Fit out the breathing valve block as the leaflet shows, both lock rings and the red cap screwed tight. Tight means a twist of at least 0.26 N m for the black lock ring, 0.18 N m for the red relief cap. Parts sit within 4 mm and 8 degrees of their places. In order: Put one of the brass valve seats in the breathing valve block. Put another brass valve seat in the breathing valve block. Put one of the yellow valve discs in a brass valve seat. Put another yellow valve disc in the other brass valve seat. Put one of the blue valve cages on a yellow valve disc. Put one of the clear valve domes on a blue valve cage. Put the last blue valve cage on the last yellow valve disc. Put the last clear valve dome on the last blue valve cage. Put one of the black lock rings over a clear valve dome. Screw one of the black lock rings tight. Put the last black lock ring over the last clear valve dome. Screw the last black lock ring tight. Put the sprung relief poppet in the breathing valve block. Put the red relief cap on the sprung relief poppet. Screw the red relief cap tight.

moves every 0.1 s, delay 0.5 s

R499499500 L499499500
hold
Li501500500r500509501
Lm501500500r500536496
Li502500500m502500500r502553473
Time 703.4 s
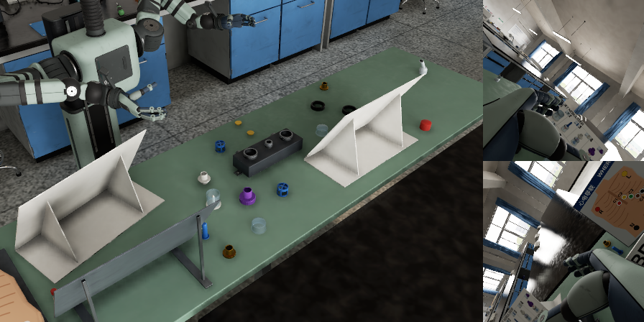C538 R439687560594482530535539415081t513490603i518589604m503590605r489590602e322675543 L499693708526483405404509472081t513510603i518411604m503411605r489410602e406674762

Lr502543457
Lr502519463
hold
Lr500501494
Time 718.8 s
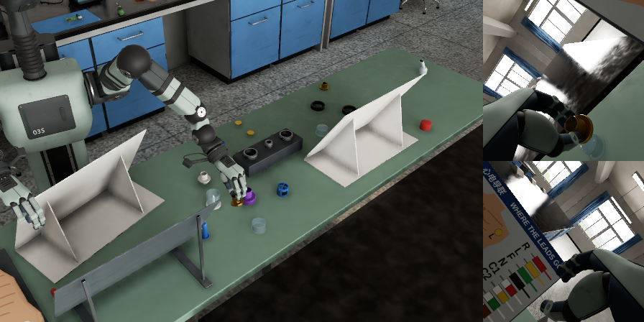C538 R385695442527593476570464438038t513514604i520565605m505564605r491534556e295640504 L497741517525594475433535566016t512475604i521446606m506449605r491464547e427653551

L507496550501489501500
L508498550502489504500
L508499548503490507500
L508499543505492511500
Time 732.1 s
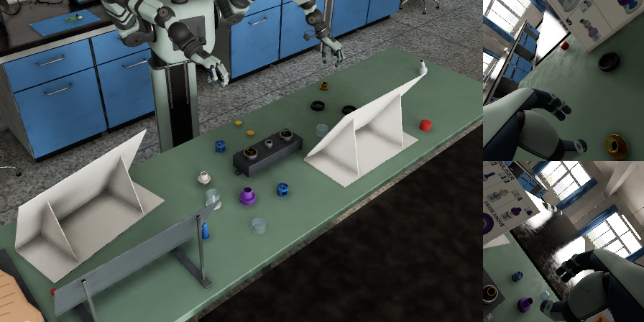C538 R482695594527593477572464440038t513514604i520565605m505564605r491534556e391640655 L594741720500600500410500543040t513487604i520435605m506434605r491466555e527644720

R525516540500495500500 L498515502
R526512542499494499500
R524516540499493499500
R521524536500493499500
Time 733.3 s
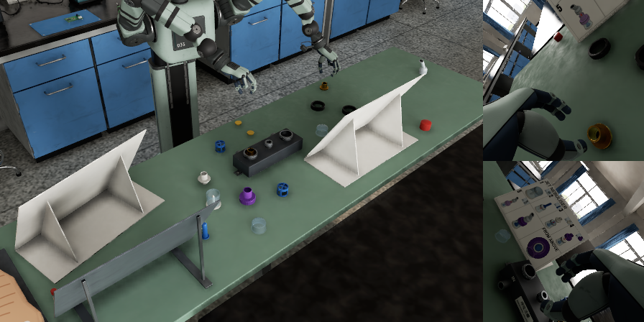C538 R505724630530594484584466457038t513514604i520565605m505564605r491534556e411644655 L592753722500600500409500542040t513487604i520435605m506434605r491466556e534650719

R501533502504497511500
R500526501502499505500
R499515501
R498504501500500500500
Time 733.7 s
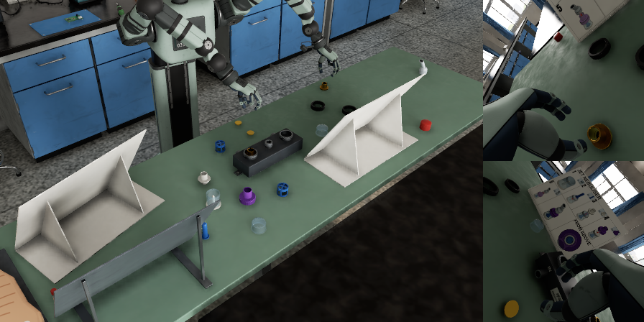C538 R509745635511599496592488463038t513514604i520565605m505564605r491534556e426655651 L592753722500600500409500542040t513487604i520435605m506434605r491466556e533650719

hold
hold
L499499500
hold
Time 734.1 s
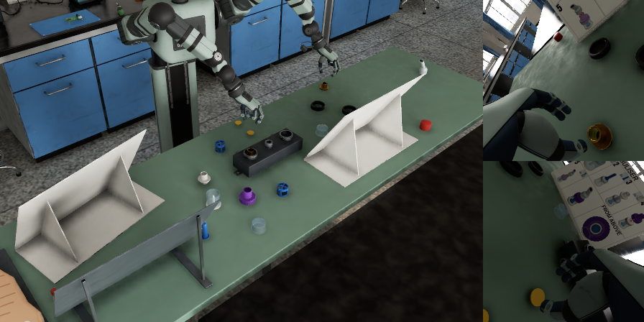C538 R509757636500600500594500465038t513514604i520565605m505564605r491534556e432662650 L592753722500600500409499542040t513487604i520435605m506434605r491466556e534650719

R499503499 L498503500
R499509497 L497510500499500499500
R499515496 L496516500
R498517497 L496518500
R498517498 L497518501t500496500i500504500m500503500
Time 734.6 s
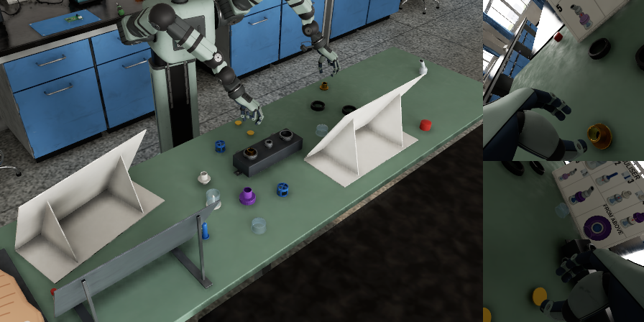C538 R509757636500600500594500465038t513514604i520565605m505564605r491534556e432662650 L592753722500600500409500542040t513487604i520435605m506434605r491466556e534650719

R499515499 L497517501t500493500i500507500m500507500
R499513500 L498513501t500490500i500510500m500509500
R498510501 L499509500t500489500i500510500m500510500
R498506500 L499505500t500490500i500505500m500510500
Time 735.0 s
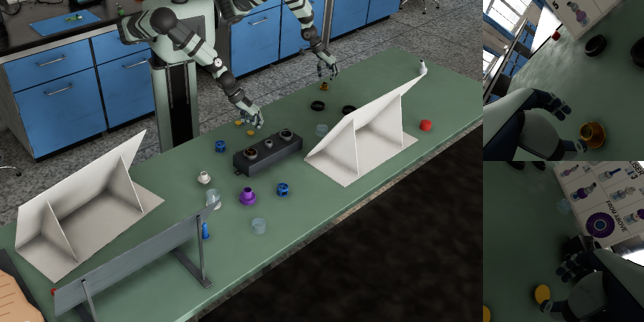C538 R509762634500600500594500465038t513514604i520565605m505564605r491534556e433665649 L591758721500600500409500542040t513487604i520435605m506434605r491466556e536652719

Lt500502500i499500500m500505500
Lt501498499i499503499m499500500
Lt501493498i499505499m500501499r500500499
Lt501488497i499507498m500503498r500500497
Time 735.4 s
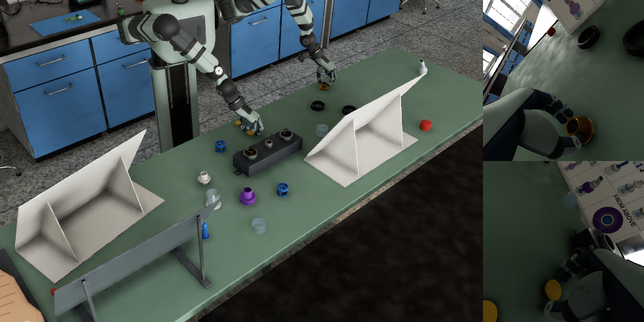C538 R509769634500600500594500465038t513514604i520565605m505564605r491534556e435671647 L591766722500600500409500542021t513478605i520445606m506444605r491466556e540659718

Lt501489498i499505499
Rt500500501m500501501 Lt501492498m500502499r500500498
Lr500500498
Lr500500498
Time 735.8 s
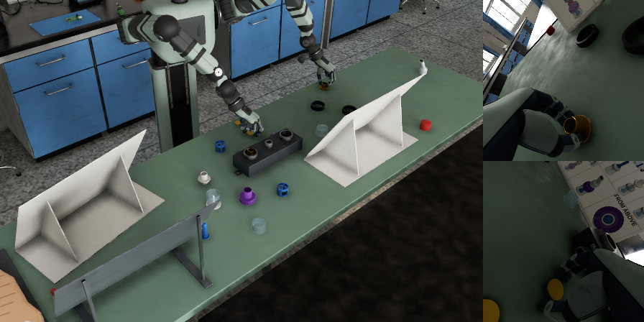C538 R509769634501600500594499465038t513514604i520564605m505564605r491534556e435671647 L591767722500600500409500542019t512477605i520446605m505447605r491466555e541659718

Rt500503500i500497500m500497500 Lr500500498
R498501500t500507500i500493500m500493500
Rt500510500i500490500m500490500 Lr500499498
Rt500513500i500490500
Rt500508498i500498499m500498499r500500499
R499501500t500512497i499497499m500496498r500500497
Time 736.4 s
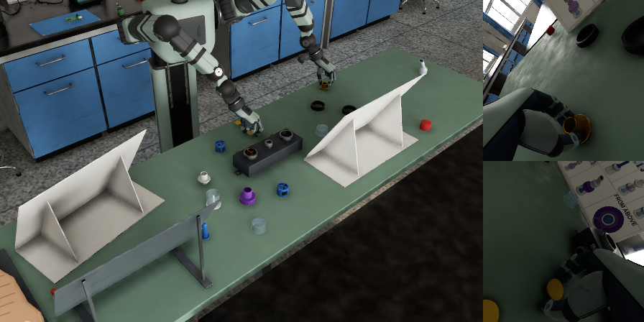C538 R509769634500600500594500465037t513514605i520564605m505564605r491534556e435671647 L591767722500600500409500542018t512476604i520446606m505447605r491466551e541659718

hold
Rt501509498i499495499r500500498
Rr500500498
Rr500500498
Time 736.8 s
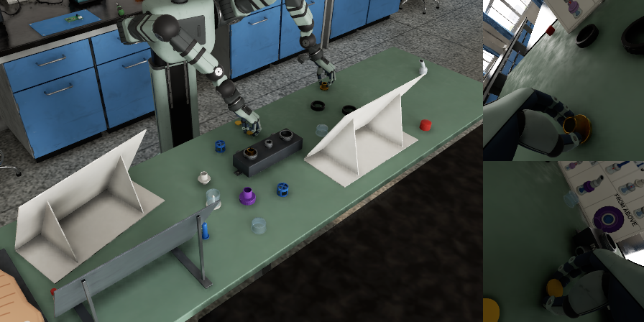C538 R509769634500600500594500465023t513519606i520554606m505555606r491534556e435671647 L591766721500600499409501542018t512476604i520446606m505447605r491465549e541659718

Rr500500498
R498496500 L499495501
R498489500r500500498 L499488501
R498479500499500498500 L496480496500501499500
R495470500498501496500 L491474487499503497500
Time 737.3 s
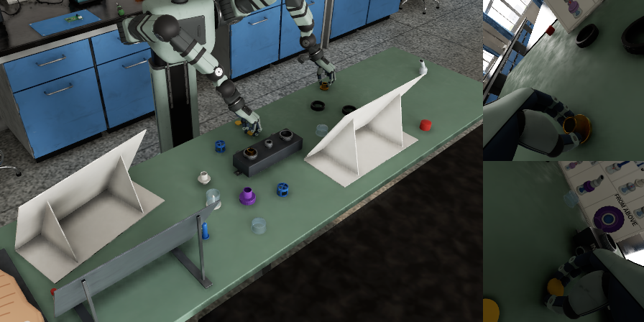C538 R509769634500600500594500465021t513521605i520555605m505555605r492534552e435671647 L591767721500600500409500542018t512476604i520446606m505447605r491465549e541659718

R491464498497502491500r500501498 L486473477496505493500t501492498i500506498r500499499
R486463496495503487500 L482478469494506488500t501491498m500503499
R482463494494504485500 L480483463492508486500t501490497i499507498r500499499
R479463492493505485500 L479486461492509487500r500500499e485499486
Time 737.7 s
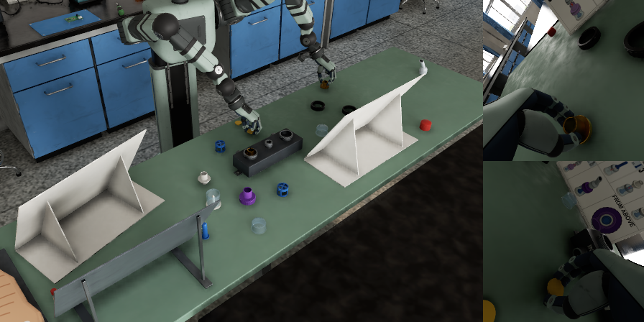C538 R509766633500600500594500465021t513521605i520555605m505555605r492534550e435670647 L591763721500600500409501542018t512476604i520446606m505447605r491465549e540657718

R475462491494507488500r500501499 L478488459493511490500e484500485
R471461489497508493500 L477489457496513494500t501490498
R468461487499509497500 L477489454498514498500
R466462486500509500500e463478512 L476489453499514499500
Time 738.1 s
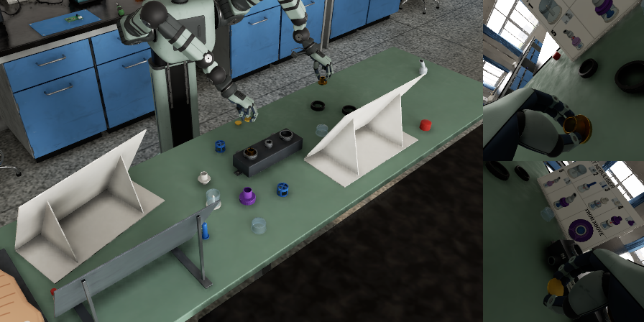C538 R505751632516599493591483462021t513522605i520555605m505555605r491535548e426659648 L585753710514599493414515549017t512476604i521446605m505447605r491464548e531650715

R464464485501509502500 L476490453499515499500
R462466484502509503500 L476492453499515499500
R461468485502508502500 L477493453499515500500
R460470486500506501500 L477493454499515500500
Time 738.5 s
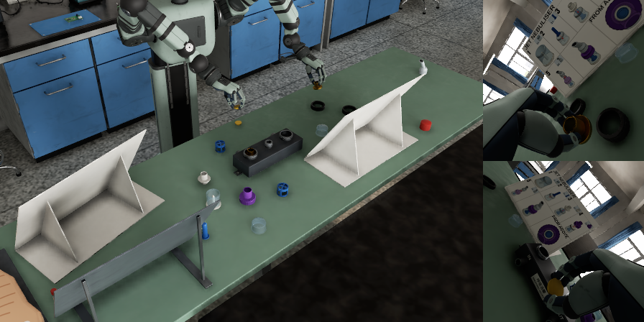C538 R494734627529594484583467454021t513522605i520555605m505555605r491536547e410649648 L576749690523595481427530561017t511476604i520446606m505447605r491464547e523649710

R464478489499504500500 L477494454499514499500
R474490493499502499500 L476495453498514499500
R484498496 L477495452500513500500
R494500498500501500500 L479495452503512502500
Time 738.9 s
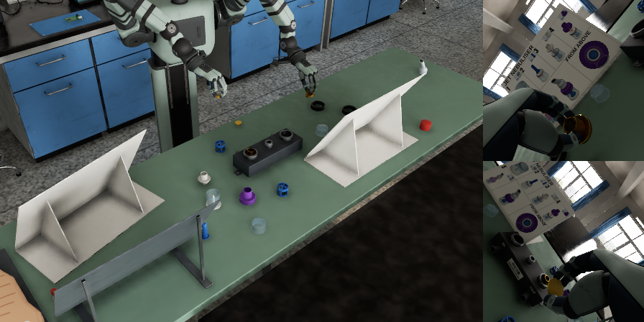C538 R478718620524595482576470443021t513522605i520555605m505555605r491536547e393640655 L566745668519595475443531576017t511476604i520446606m505447605r491464547e513647704

L480496455507510503500t503490497e496505493
R501499502 L483497459512508504500
L484496461515507505500
L484497461516506504500
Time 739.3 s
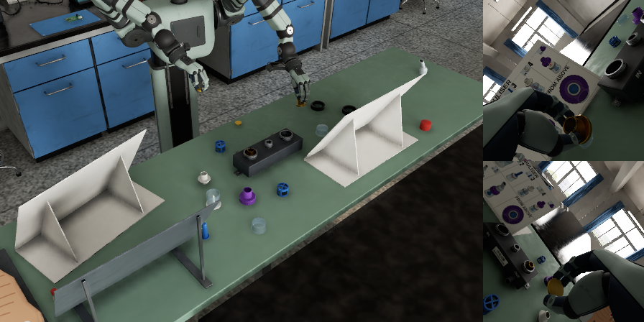C538 R465711615524595480573468439021t513522605i520555605m505555605r491536547e377638660 L555743647514595470461533586017t511476604i520446606m505447605r491464547e507649699

L485500465513504503500
L489505473508503502500
L494506484
L498503495
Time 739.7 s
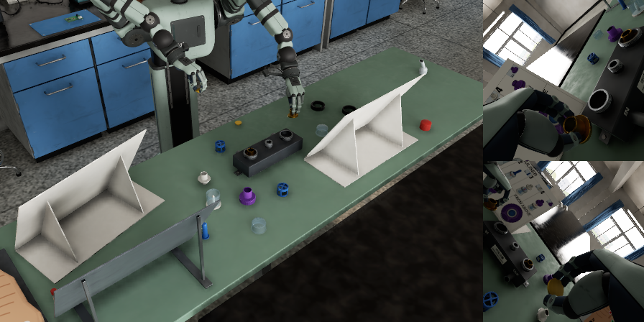C538 R464711615524595480573469439021t513522605i520555605m505555605r491536547e376638660 L547742627505598483472517595017t512476604i520446606m505447605r491464547e504652696

L499499500
hold
hold
L501508501t501487496i499509497m499504498
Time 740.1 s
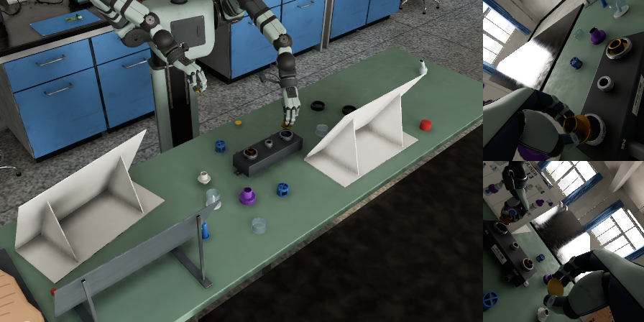C538 R464711614524595480573469439021t513522605i520555605m505555605r491536547e376638660 L541744613500600500478500598017t512476604i520446606m505447605r491464547e504661689

L502515500t501486496m499505498
L502514500
L501509501500500500500t503487496
L500506502
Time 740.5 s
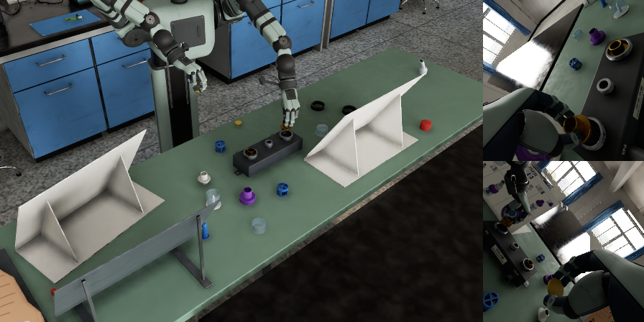C538 R464711615524595480573469439021t513522605i520555605m505555605r491536547e376638660 L541744613500600500478500598017t512476604i520446606m505447605r491464547e504661689

L500504502
L500502501
hold
hold
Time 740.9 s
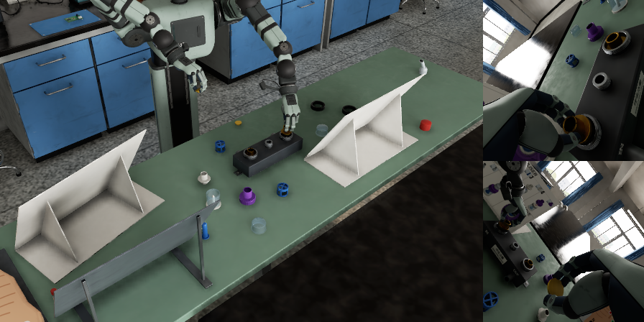C538 R464711615524595480573469439021t513522605i520555605m505555605r491536547e376638660 L541750612500600500478500598016t511475604i521446605m505448604r491464547e505664688

hold
hold
L500499502
L500499503i497510497m500503499
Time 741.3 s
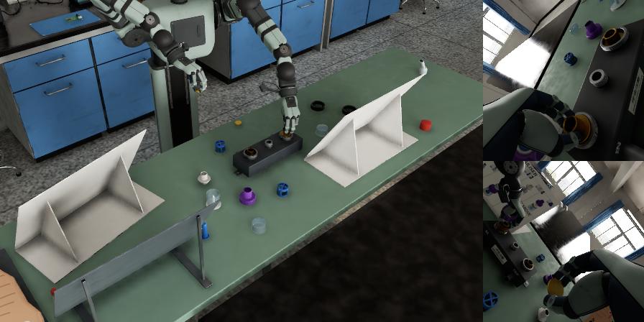C538 R464711615524595480573469439021t513522605i520555605m505555605r491536547e376638660 L541751612500600500478500598016t512475604i521446605m505449604r491464547e506666687

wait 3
L500502502
L500504502
L500504501
L500504501
